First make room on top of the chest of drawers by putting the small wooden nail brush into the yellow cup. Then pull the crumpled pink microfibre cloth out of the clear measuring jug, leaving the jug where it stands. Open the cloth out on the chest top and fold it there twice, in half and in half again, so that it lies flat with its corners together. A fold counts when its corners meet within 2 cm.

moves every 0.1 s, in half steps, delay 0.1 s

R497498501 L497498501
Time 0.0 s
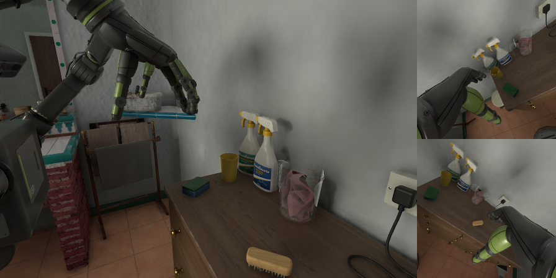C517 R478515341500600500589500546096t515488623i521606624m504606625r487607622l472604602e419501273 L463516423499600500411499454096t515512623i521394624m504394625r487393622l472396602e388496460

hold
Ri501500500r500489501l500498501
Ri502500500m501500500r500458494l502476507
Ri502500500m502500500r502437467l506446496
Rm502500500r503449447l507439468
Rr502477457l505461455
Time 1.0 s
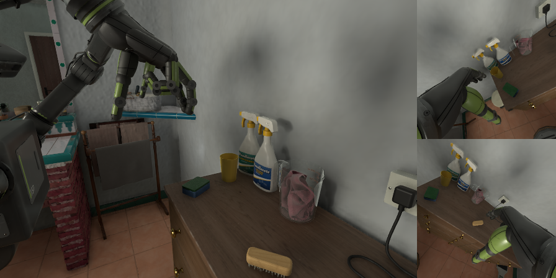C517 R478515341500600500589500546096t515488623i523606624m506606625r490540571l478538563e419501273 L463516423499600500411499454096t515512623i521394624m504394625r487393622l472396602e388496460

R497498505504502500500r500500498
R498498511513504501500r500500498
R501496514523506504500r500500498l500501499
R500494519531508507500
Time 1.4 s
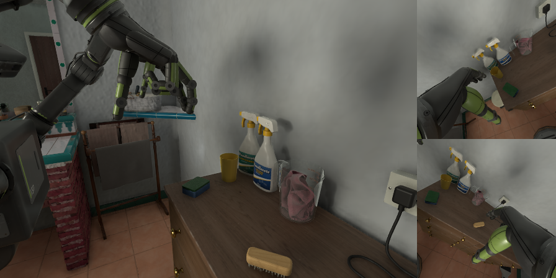C517 R478515342499600507590498544096t515488623i523606624m506606625r490540568l479538561e420502272 L463516423499600500411499454096t515512623i521394624m504394625r487393622l472396602e388496460

R502492524539510509500r500500498l500501499e501524482
R502488529548512512500r500501499e502530478
R501480531557512517500e505538475
R501474533564514521500e509546473
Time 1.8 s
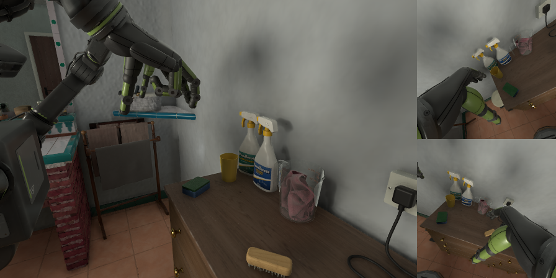C517 R479513349492592538593493535096t515488623i523606624m506606625r490540566l479539560e420507268 L463516423499600500411499454096t515512623i521394624m504394625r487393622l472396602e388496460

R501466533573516527500e509552473
R501454531579514535500e512560472
R500444523585512541500e516564477
R503436515592510549500e518570478
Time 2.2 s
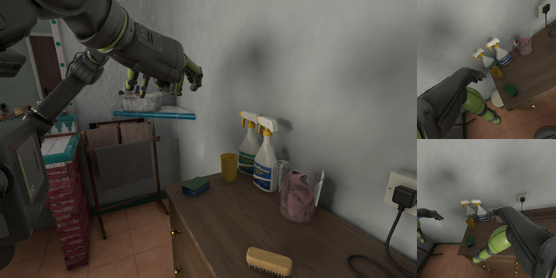C517 R479504357482555582598500522096t515488623i523606624m506606625r490540566l479539560e423517263 L463516423499600500411499454096t515512623i521394624m504394625r487393622l472396602e388496460

R506428506597504557500e522574483
R510424492599498565500
R519426476600492571500
R524430463601486576500
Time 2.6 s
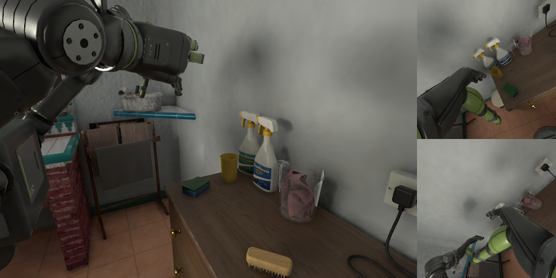C517 R481486357476478595592526529096t515488623i523606624m506606625r490540566l479539560e427532259 L463516423499600500411499454096t515512623i521394624m504394625r487393622l472396602e388496460

R534440450606478581500
R541456443606470584500e537584512
R551474442605462585500e540584523
R561494443607454586500
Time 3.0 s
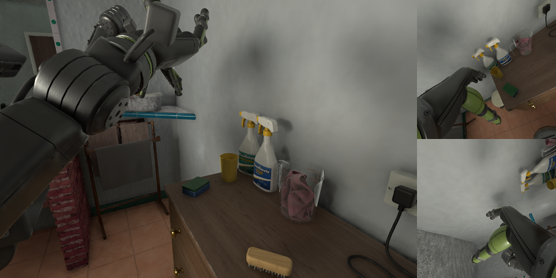C517 R491472344500411545561536570096t515488623i523606624m506606625r490540566l479539560e434550260 L463516423499600500411499454096t515512623i521394624m504394625r487393622l472396602e388496460

R568516452606450584500
R578540462602448583500
R584564480597452583500
R587588498586460583500e533546543
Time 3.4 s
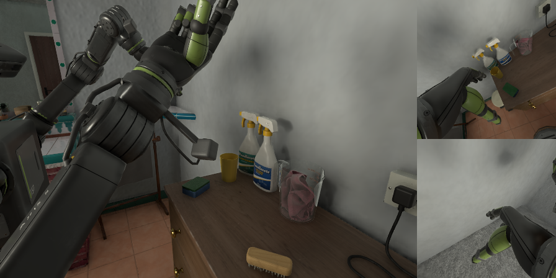C517 R512481332562424479514485598096t515488623i523606624m506606625r490540566l479539560e445568271 L463516423499600500411499454096t515512623i521394624m504394625r487393622l472396602e388496460

R585610517571468584500
R578632530557478585500
R567650540540488586500
R550660546525492584500
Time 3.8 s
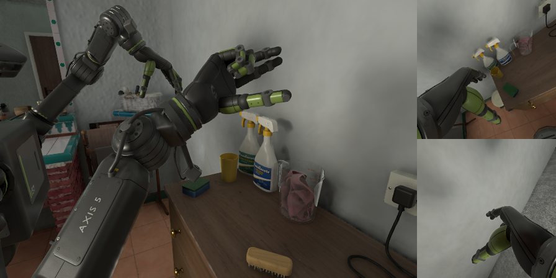C517 R529507336594480472516453587096t515488623i523606624m506606625r490540566l479539560e449573277 L463516423499600500411499454096t515512623i521394624m504394625r487393622l472396602e388496460

R530658543509494580500e512508519
R512650539499494573500
R494634534492494565500
R483624529491494559500
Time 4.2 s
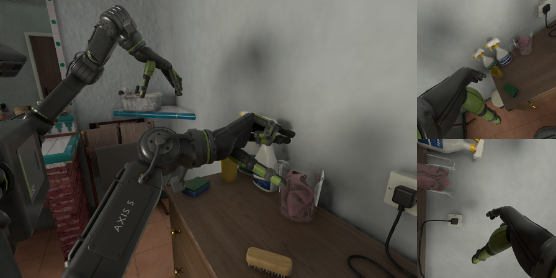C517 R534547346588540475539468586096t515488623i523606624m506606625r490540566l479539560e452575282 L463516423499600500411499454096t515512623i521394624m504394625r487393622l472396602e388495460

R474606524488492551500
R471590518488492544500
R469576514488492540500
R471560511490494533500
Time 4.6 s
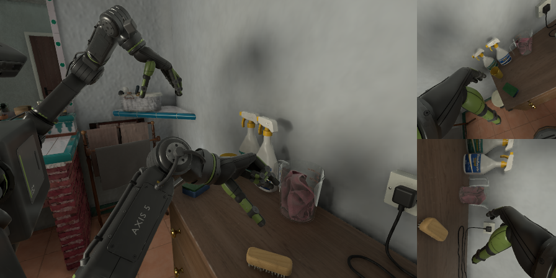C517 R529567350573563475542487590096t515488623i523606624m506606625r490540566l479539560e453575283 L463516423499600500411499454096t515512623i521394624m504394625r487393622l472396602e388495460

R474544508492494525500
R478530506494496518500
R485518503497498512500
hold
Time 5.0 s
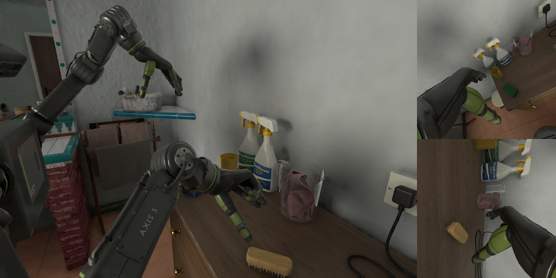C517 R523577351562574474539499592096t515488623i523606624m506606625r490540566l479539560e453576284 L463516423499600500411499454096t515512623i521394624m504394625r487393622l472396602e388495460

hold
hold
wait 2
R496494502
hold
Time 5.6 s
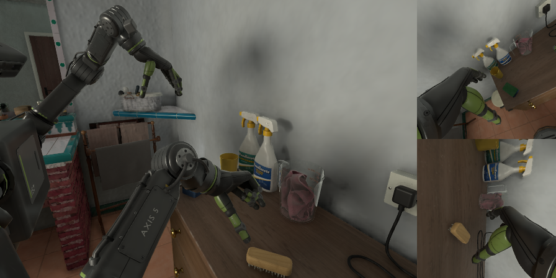C517 R523577351561575474539500592096t515488623i523606624m506606625r490540566l479539560e454576284 L463516423499600500411499454096t515512623i521394624m504394625r487393622l472396602e388495460

hold
R497500501
R499514502
R503534499
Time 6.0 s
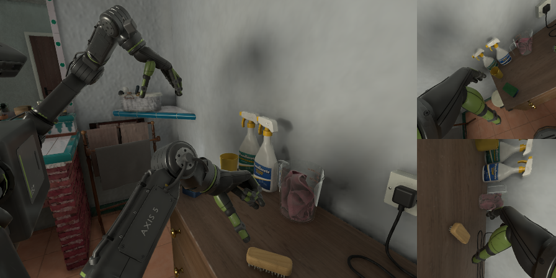C517 R523578351561575474539500592096t515488623i523606624m506606625r490540566l479539560e454576284 L463516423499600500411499454096t515512623i521394624m504394625r487393622l472396602e388495460

R505550499498500499500
R508558498
R507558500498502499500
R505550499t500501500i500498501
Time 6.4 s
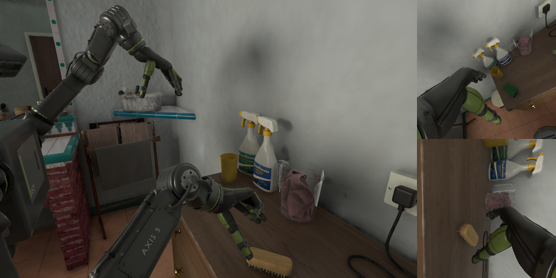C517 R525589351561574473540501592096t515488623i523606624m506606625r490540566l479539560e451579282 L463516423499600500411499454096t515512623i521394624m504394625r487393622l472396602e388495460

R502534501t500502501i500499501m500498500 L496498502
R500518500t500504501i500497501m500496500
R497506501t500508502i500494501m500495500r500500499l500500499
R497502501t500504501i501497500m500496500
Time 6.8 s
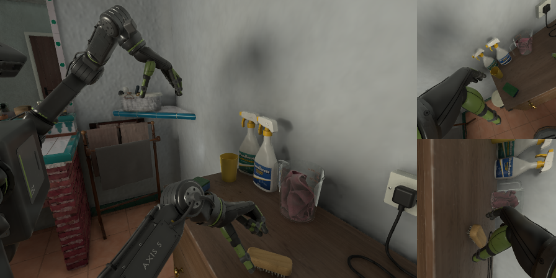C517 R526596351561574473540501592096t515491624i523602626m506604625r490540566l479539560e449582282 L463516423499600500411499454096t515512623i521394624m504394625r487393622l472396602e388495460

R499500502t500507502
R499502502t500515502i500499500m500494501r500500497l501500498
R497502501t500502499i500504498m500496500r500500501l500500501
R497502501i500499498m500495500r500500501
